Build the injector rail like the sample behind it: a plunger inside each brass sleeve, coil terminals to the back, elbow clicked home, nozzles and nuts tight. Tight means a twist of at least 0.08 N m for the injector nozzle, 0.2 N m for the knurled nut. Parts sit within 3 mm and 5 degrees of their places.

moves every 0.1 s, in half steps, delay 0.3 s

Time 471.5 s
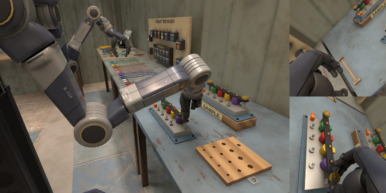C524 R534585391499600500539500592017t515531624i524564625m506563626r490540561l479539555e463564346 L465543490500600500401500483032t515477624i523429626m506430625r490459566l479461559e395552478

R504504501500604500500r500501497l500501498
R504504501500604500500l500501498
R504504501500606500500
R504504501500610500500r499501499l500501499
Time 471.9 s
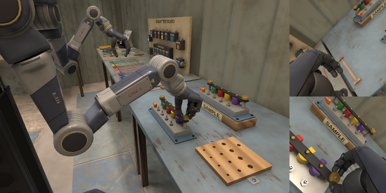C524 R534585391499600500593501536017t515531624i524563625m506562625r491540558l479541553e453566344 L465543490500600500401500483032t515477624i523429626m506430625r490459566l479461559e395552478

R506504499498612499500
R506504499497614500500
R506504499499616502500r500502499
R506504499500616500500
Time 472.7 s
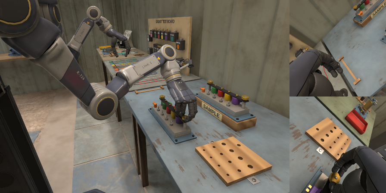C524 R534585391500600500529500404017t515531624i523563624m506562625r490543556l478542551e469552371 L465543490500600500401500483032t515477624i523429626m506430625r490459566l479461559e395552478

R503504500500500500500t501512497i499496499m500495498
Rt501514496
Lt500504501i500495501m500504498
Lt500514502i498484502m499517486
Lt500526501i496472500m499524470
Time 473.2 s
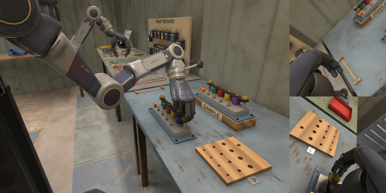C524 R534585391500600500518500402017t515530624i524563625m506562625r490543556l478542551e471550373 L465543490500600500401500483032t515477624i523429626m506430625r490459566l479461559e395552478

Lt500530498i495471497m500521456
Lt501523497i494481496m501511467
Li495492497m501503482
Lm500501494
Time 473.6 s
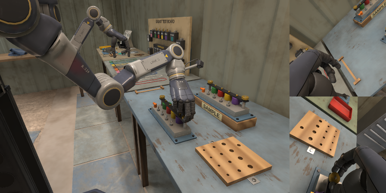C524 R534585391500600500519500402017t515531624i524563625m506562625r490543556l478542551e471550373 L465543490500600500401500483057t515500626i520403627m505454596r490459566l479461559e395552478

Lm500499495
Lt500501500i500499500
Rt500510497m500496498 Lt500491501i500510501
Rt500503500i500499500m500499500 Lt500488502i500518502
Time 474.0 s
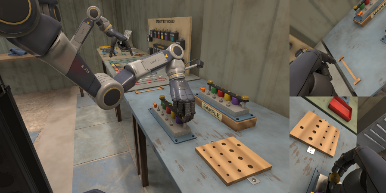C524 R534585391500600500519500402017t515531624i524563625m506562625r490543556l478542551e471550373 L465543490500600500401500483071t515512623i515395624m506457576r490459566l479461559e395552478

R506504499500496500500t500499500i500501500m500501500 Lt500486501
R504504501500492500500t500498500i500503500m500502500 Lt500490500i500513500
R504506501500482500500t500497500i500504500m500504500 Li500511500
R504506501502448501500t500496499i500505500m500506500 Lt500496499i500511500
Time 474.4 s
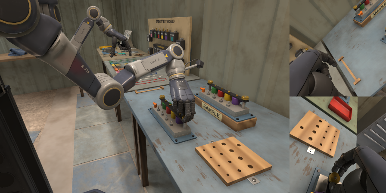C524 R534585391500600500519500402019t515529625i524563625m506562626r490543556l478542551e471550373 L465543490500600500401500483053t515502626i515410626m506456574r490459566l479461559e395552478

R503506502502412501500i500502500r500499502l500500503 Lt500489500i500512500
R503504502500394500500i500501501r500498506l501498505 Lt500488500i500512500
R503502502500388500500i500501500r500498504l501497505 L504500498500502500500t500490500i500506500e499506494
R502504501500384500500t500501500i500501500r500498506l501498505 L516492489500508500500t500491500i500505500e513502502
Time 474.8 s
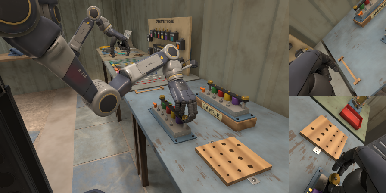C524 R534585391499600500554501416028t515525624i524568625m506568625r490543556l478542551e465557366 L465543490500600500401500483039t516493625i515423626m506456574r490459566l479461559e395552478

R502504501500386500500r500499505l500500503 L532492474500518500500t500490500i500502500e522496507
R503502502500390500500l500500502 L554510453500532500500t500497499i500506499e527502500
R504504501500394500500l500500502 L574532437500544500500t500499500i500501500e528508493
R504504501501396498500r500500501 L585548426500550500500t500495499i501506499
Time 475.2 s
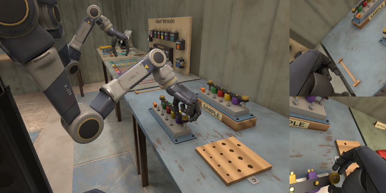C524 R534585391499600500599501485029t515525624i524569625m506569625r490540563l479540558e456565349 L468541487500600500401500490022t515480625i515431626m506456574r490459566l479461559e399551479

R504504501501396498500 L591556418500556500500t499500500i500498500
R506504499500394500500 L594560413500558500500t500497499i500502499
R506504499500390503500 L598562411498560499500t500499500i499497500
R504504501500388503500 L602564409498562499500
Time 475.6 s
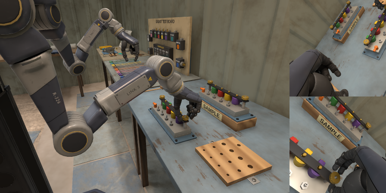C524 R534585391500600499580500560029t515525624i524569625m506569625r490540566l479539559e454566344 L485550472499600500404499527015t515476624i516435625m506456574r490459566l479461559e409552479

R504504501502386501500e571474518 L603566407498564499500
R504504501500384500500 L602566409498562499500
R505504504500384500500 L598566411500560497500
R506504502500384500500 L582566426500550497500
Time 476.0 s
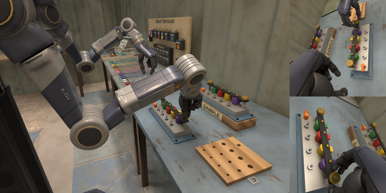C524 R534585391500600499509501600029t515525624i524569625m506569625r490540566l479539560e470561347 L506563452499600500426499567016t515475624i515433625m506456574r490459566l479461559e425548480

R504502501502384501500 L562566446498536499500
R505502504500396500500e563448502 L539554471498522499500
R505504506500416500500e553454485 L517536490500510497500
R505506506500428500500e548454476 L506524502
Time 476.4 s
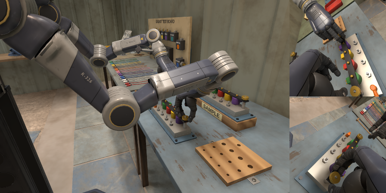C524 R534585391500600500429500571029t515525624i524569625m506568625r490540566l479539560e490548350 L523576435499600500455499589016t515475624i515433625m506456574r490459566l479461559e444542476

R505506504499442502500e536464482 L503518502
R506508502499468502500 L505512504
hold
hold
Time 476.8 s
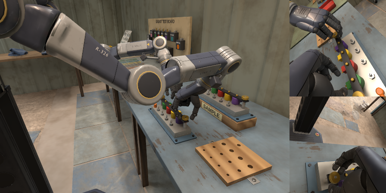C524 R534585391501600500403501523029t515525624i524569625m506568625r490540566l479539560e502535349 L525582434500600500459500591016t515475624i515433625m506456574r490459566l479461559e446542474

hold
L503504502
hold
L506506505
R506504505 L507506508
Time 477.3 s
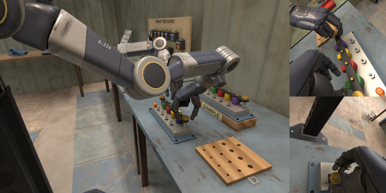C524 R534585391500600500402500518029t515525624i524569625m506568625r490540566l479539560e503534349 L525582434500600500459500591016t515475624i515433625m506456574r490459566l479461559e446542474

hold
hold
hold
L508508503494504511500
L514512505491506523500t500494499i501505499m500500499r500500499l500499499
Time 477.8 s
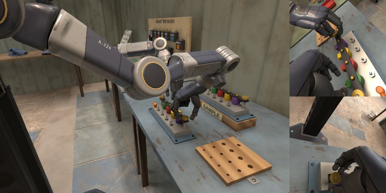C524 R534585391500600500402500519029t515525624i524569625m506568625r490540566l479539560e503534349 L525582434500600500459500591016t515475624i515433625m506456574r490459566l479461559e446542474

L517516507489504529500t500499500i500500501m500501500r500501500l500499500
L515522506489500529500t500493499i501507499m500500499r500500499l500500499
L509526504490500520500t499502501i499498501m500500501r500500501l501500501
L505528504494500511500
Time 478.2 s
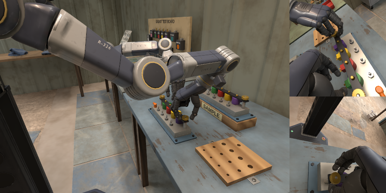C524 R534585391500600500402500519029t515525624i524569625m506568625r490540566l479539560e503534349 L526584435486599495462500592011t515472624i516435625m506456573r490459566l478461559e454537472

L503528502498500506500t500503501
L503526502
L503522502
L503516502
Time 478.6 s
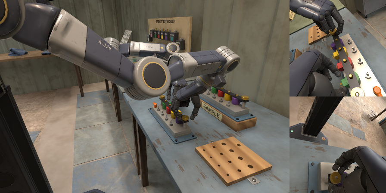C524 R534585391500600500402500519029t515525624i524569625m506568625r490540566l479539560e503535349 L526589434476597490462500592013t515473624i515433626m506456574r490459567l479461560e459534468

L505512504
hold
Lr500500499
hold
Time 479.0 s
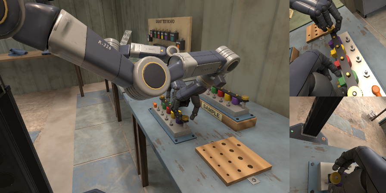C524 R534585391500600500402500519029t515525624i524569625m506568625r490540566l479539560e503535349 L525591434476597490461500592014t515473624i515433626m506456574r490459567l479461560e458535467

Lt500495500i500505500
Lt500494500i500506500
Li501506500
Lt500495500i501507500
Lt500500499
Lt500495498i500506498m500500499l500500499
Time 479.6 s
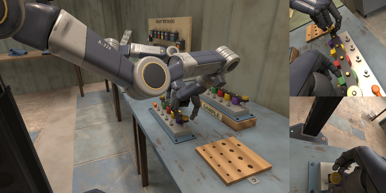C524 R534585391500600500402500519029t515525624i524569625m506568625r490540566l479539560e503534349 L525591434476597490461500592008t515470625i515438626m506456574r490459566l479461560e458535467

Lt500491497i501509496m500500497r500500497l500500497
Lt501489497
Lm500500497r500500497
L507504500500510500500m500500497r500500497l501499498
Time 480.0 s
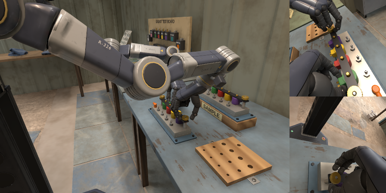C524 R534585391500600500402500519029t515525624i524569625m506568625r490540566l479539560e503534349 L525591434476597490462500592006t515470624i515440626m506456574r490459566l479461559e458535467

L510504500500518500500i502509498m500500497l501499498
L510504500500514500500t501491498m500500497r500500497l501499498
Lt500491498m500500497r500500497l500500498
hold
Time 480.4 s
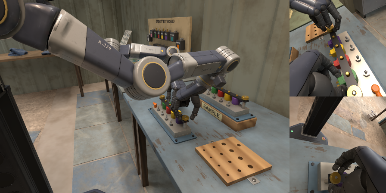C524 R534585391500600500402500519029t515525624i524569625m506568625r490540566l479539560e503534349 L525591434476597492466500594006t515469624i516440625m506456570r490460562l479460556e461533466

Lm500500497r500499497l500500498
Ll501501500
Lm500500498
Lr500500499
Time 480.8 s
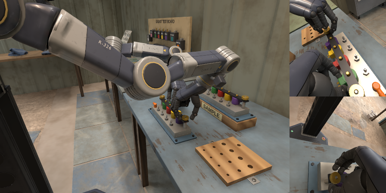C524 R534585391500600500402500519029t515525624i524569625m506568625r490540566l479539560e503535349 L526591434476597493470500595006t516470625i516441626m506456566r490459558l479460553e462533465

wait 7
L507506500499510502500
L508506499500518500500
hold
L510506500500504500500
hold
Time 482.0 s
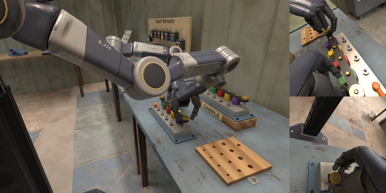C524 R534585391500600500402500519029t515525624i524569625m506568625r490540566l479539560e503535349 L526591434475597493474500597006t516470625i516441626m507456565r490459557l479461553e464531463

hold
L510506500500510500500
L511506498500518500500
L511506498
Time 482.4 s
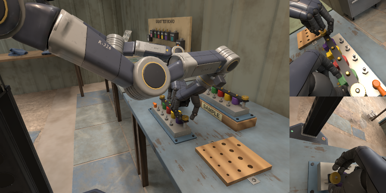C524 R534585391500600500402500519029t515525624i524569625m506568625r490540566l479539560e503535349 L526591434475597494477500597007t517470625i516442626m507456565r490459557l479461553e465530463

L510506500499506502500
L510506503
hold
L510506503500500500500
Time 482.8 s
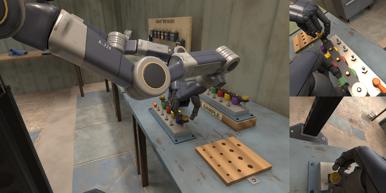C524 R534585391500600500402500519029t515525624i524569625m506568625r490540566l479539560e503535349 L526591433475597497485500599007t517470625i517442626m507456565r490459557l479461553e468527460

hold
hold
Lt499492498i501506498l500501500
Lt499497499i500502499l500501500
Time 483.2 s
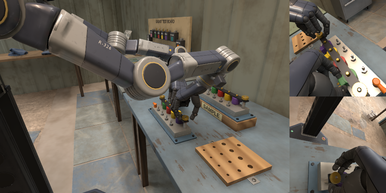C524 R534585391500600500402500519029t515525624i524569625m506568625r490540566l479539560e503535349 L526591433475597497486500599007t517470625i516442626m507456565r490459557l479461553e468527460

Lt500501500i500499500l500499500
Lt500502500i500498500l500499500
Lt500503500i500496500
Lt500504500i499495500
Lt499504499i499493500m500501503r500501504l501501502
Lt499501499m500502504l501502503
Lt499498500m500501507r500501507l500500505
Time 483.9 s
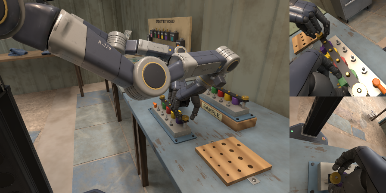C524 R534585391500600500402500519029t515525624i524569625m506568625r490540566l479539560e503535349 L526591433475597496486500599012t517474625i516439625m507456565r490459557l478460553e468527460

hold
Lt499498500m500499504r500499503l500499503
L512502504m500500502r500500502
L514498505m500500502
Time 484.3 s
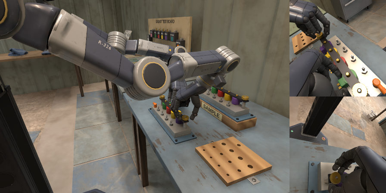C524 R534585391500600500402500519029t515525624i524569625m506568625r490540566l479539560e503535349 L526591433475597496486500599015t516475625i516433626m507458570r490460563l479462557e468527460

L515490506m500500502
L516484505
L518478506
L518474506
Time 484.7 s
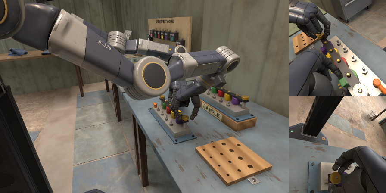C524 R534585391500600500402500519029t515525624i524569625m506568625r490540566l479539560e503535349 L526590433475597497486500599014t515474624i516433626m507457573r490460565l479461559e468527460

L516472505
L511468506
L495446516503492500500
L482422531506480499500
